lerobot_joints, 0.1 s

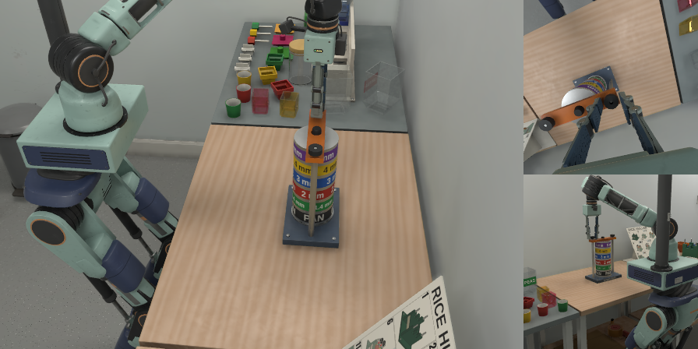R joints -51 60 -88 89 60 88 149, 552 35 284, 0 0 -100, 10 99 0, 39. Torso joints 354. Base. Camera 568 -1011 934, -11 76 -64, 99 12 -2
{"j1.pos": -51.0, "j2.pos": 60.3, "j3.pos": -87.6, "j4.pos": 89.0, "j5.pos": 60.3, "j6.pos": 88.3, "j7.pos": 148.8, "grip.pos": 28, "t1.pos": 354.4, "forward.pos": 0.0, "left.pos": 0.0, "turn_left.pos": 0.0}

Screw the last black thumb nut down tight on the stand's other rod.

{"j1.pos": -51.0, "j2.pos": 59.3, "j3.pos": -86.5, "j4.pos": 89.2, "j5.pos": 59.3, "j6.pos": 87.3, "j7.pos": 142.8, "grip.pos": 28, "t1.pos": 354.4, "forward.pos": 0.0, "left.pos": 0.0, "turn_left.pos": 0.0}
